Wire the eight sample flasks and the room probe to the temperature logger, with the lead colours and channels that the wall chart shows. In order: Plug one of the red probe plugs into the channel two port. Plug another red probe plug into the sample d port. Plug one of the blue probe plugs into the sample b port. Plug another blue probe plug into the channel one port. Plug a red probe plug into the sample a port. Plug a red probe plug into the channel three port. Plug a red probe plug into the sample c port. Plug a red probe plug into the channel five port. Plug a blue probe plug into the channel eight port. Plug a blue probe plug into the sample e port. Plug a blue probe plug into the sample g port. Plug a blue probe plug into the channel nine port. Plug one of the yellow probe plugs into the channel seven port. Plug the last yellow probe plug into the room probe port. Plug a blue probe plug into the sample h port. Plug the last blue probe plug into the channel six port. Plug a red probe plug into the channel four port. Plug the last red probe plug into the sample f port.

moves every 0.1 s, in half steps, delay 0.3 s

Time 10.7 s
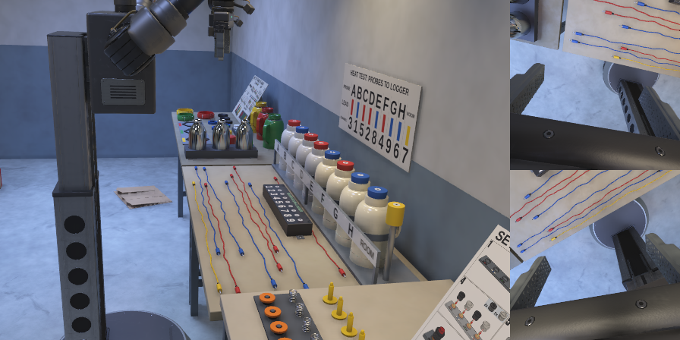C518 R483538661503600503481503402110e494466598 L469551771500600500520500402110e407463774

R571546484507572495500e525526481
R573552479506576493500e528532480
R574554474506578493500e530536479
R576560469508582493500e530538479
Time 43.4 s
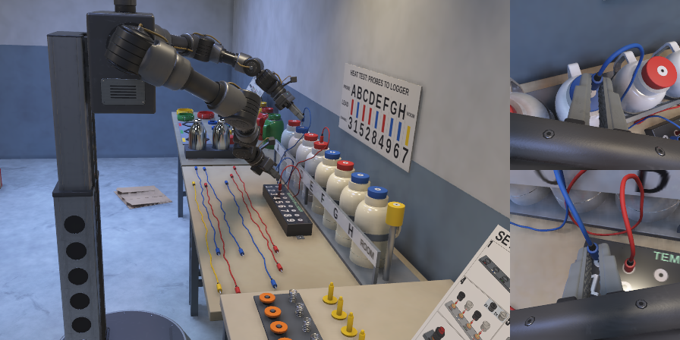C518 R533654710562566544558500418011e497573623 L559607767572566478472499404011e449542787

R500510500 L500508500
R500510500 L500510500
R500512500 L500512500
R500514500 L500512500
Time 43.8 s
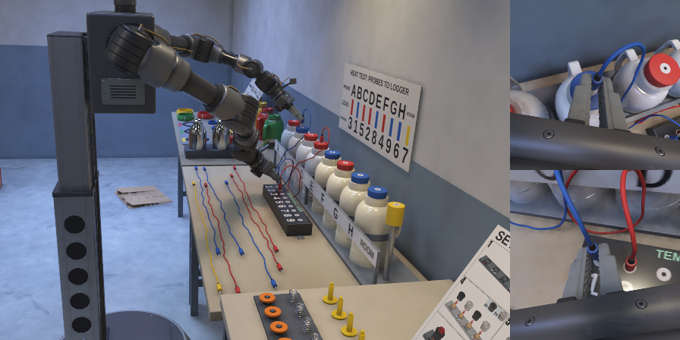C518 R533656710562565544558500418011e496576623 L559609767572566478472499404011e449543786

L500512500
R500508500
L498508501
hold
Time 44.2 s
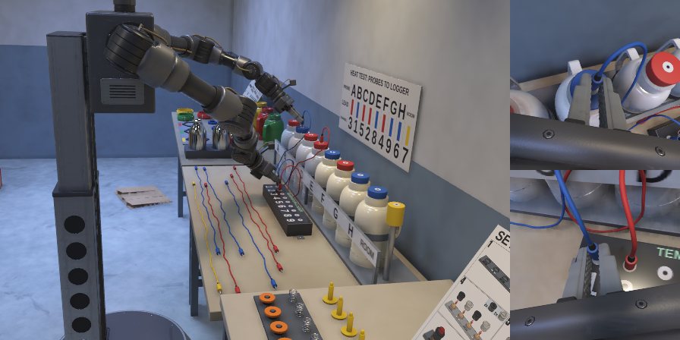C518 R533658710562565544558500418011e494577623 L559611767573565479472500404011e449544786

R500504500 L498508501
R501510502 L498516501
R501516502 L498524501
R501522502 L498530501
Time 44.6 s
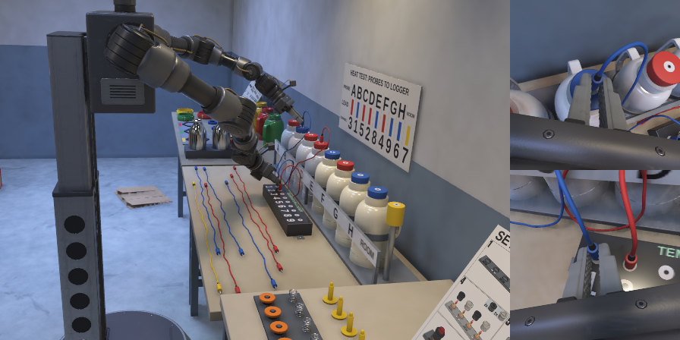C518 R533659710562565544558501418011e494577623 L559611767573565478472500404011e449544786

R501528502 L500534500
R501530502e486522502 L500538500500500504500
R501526502e488520498 L500536500
Re489514500
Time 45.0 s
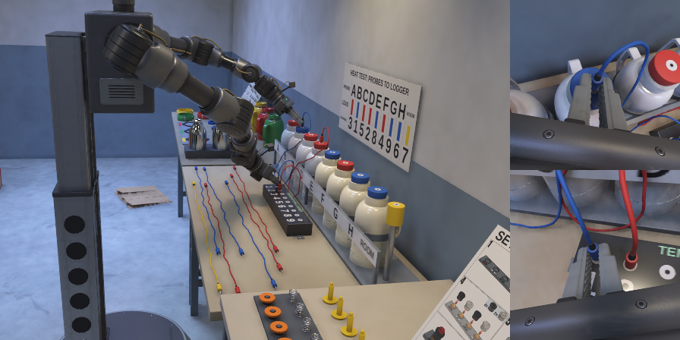C518 R533660710563564545558500418011e492579624 L559613767574564479472500404011e449546785

hold
R501516502 L500522500
R501508502 L498512501
R501502502 L498504501
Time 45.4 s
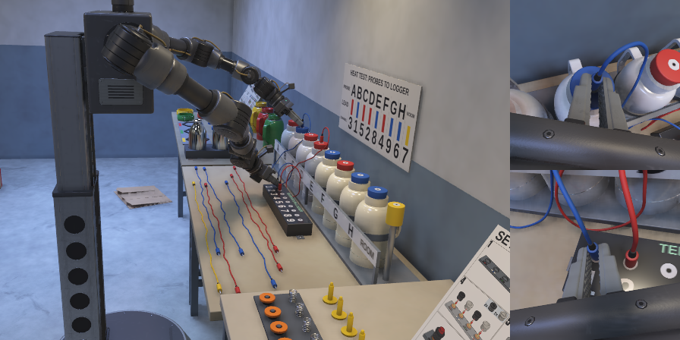C518 R533661710564563545557500418011e492581623 L559614767575563479473501404011e449547785

R503500501 L498498501
hold
R503502501 L498500501
hold
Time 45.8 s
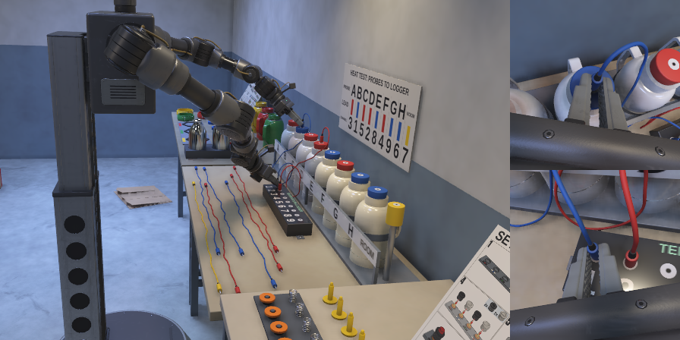C518 R533661710562565544558500418011e493580622 L559614767573565479472500404011e449546786

hold
R501502502500500500511 L498500501501500502512
hold
hold
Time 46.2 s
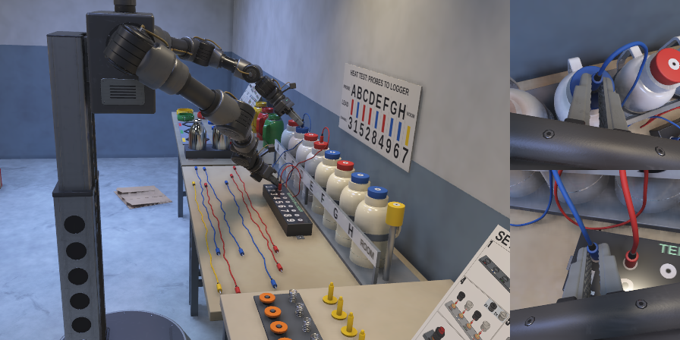C518 R533661710562565544558500418011e493580622 L559614767573565479472500404011e449546786

hold
hold
hold
R496494495 L497496499
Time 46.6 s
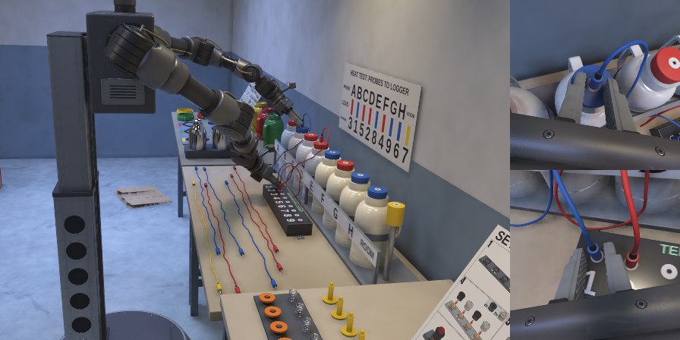C518 R533661710562565544558500418022e493580623 L559614768573566479472500404023e449546786

R487486490 L489490500
R475474482 L476480505
R460460471 L463468511
R452446461e540480451 L454458515
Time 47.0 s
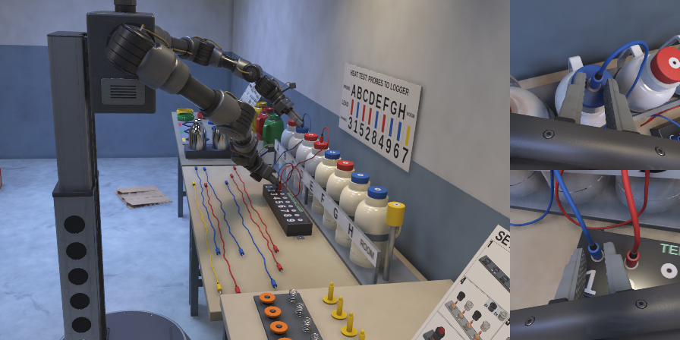C518 R532660709562565544558500419022e494580621 L558613768572566479472500404023e448545786

R446440457e536482451 L450454514
R455444449497494499500e533484443 L452464509502504504500
R470450437494488500500e537480431 L457480507504508509500
R490458422489480500500e540470419 L463500500509512516500
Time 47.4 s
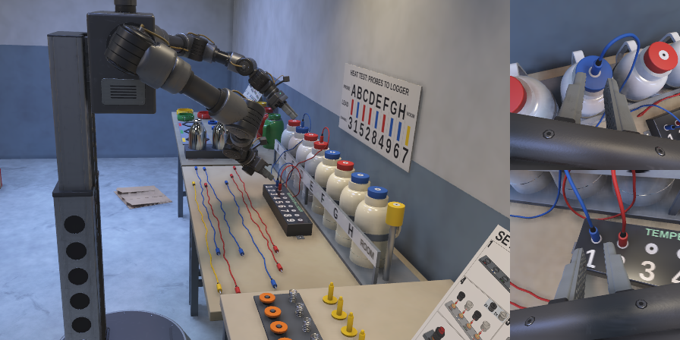C518 R522649702562565544558500419022e502576611 L549605770573566479472500404023e439541792

R503464408485474500500e544458406 L470514495511516521500
R512468398481470501520e541448401 L470524491514518524520
R515472394479470502500e535442406 L469530489517518525500
R516476392475472502500e529440412 L466532490517520525500
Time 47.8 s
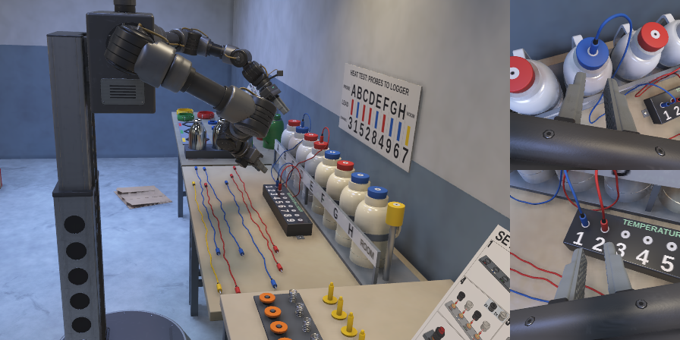C518 R518640686556568547569495427022e510570594 L540604771564574477464502407023e436536794

R517480389473474502500e523434419 L464538491519520525500
R518482391472476505500 L464540491520518527500
R518486391468478507500 L462544492521520526500e539486480
R518494391466480507500 L463544489521520526500
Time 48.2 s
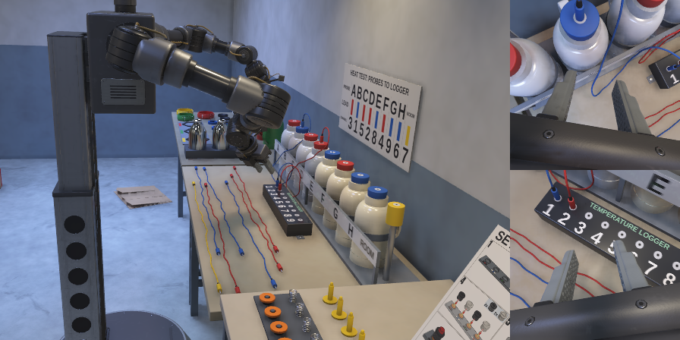C518 R521634664545577546582485445042e516557575 L533611769546586480451506413043e442533791

R518498391466482507500 L461548488523520525500
R515502394464484508500e503452464 L461550488523520525500
R515506399463486509500e504454479 L459550491522518523500
R514510401463486509500e503458490 L460550493524518522500
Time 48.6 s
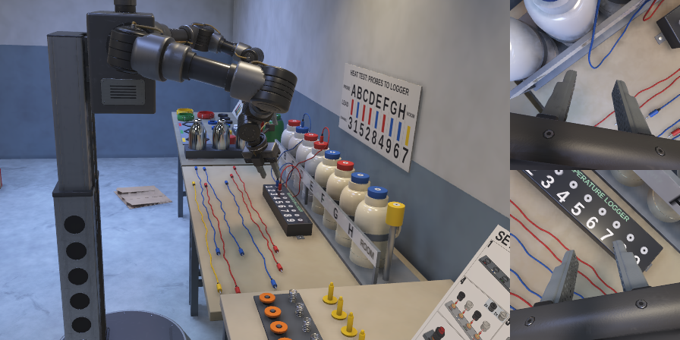C518 R525632641535587533590478462042e518545562 L525620767527596489438509422043e451531786

R513516406463488511500 L458552493524520522500
R512520409463488511500 L460552493524520522500
R511524411463488511500 L460550493524518521500
R508526415463490511500 L458550493523518519500
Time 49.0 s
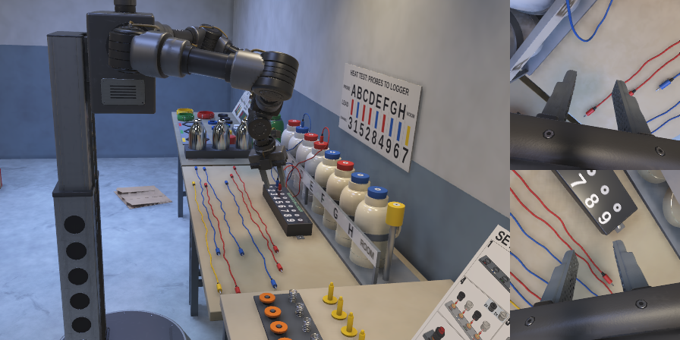C518 R527634620527595513595476478042e518537558 L517631765510599504426510434043e459533780

R508530419463490511500 L459550495525518518500
R506534424463490511500e505508533 L460548497525518518500e542526455
R504538425463488511500 L458548498525518518500
R503542428463488511500 L458548498525518518500
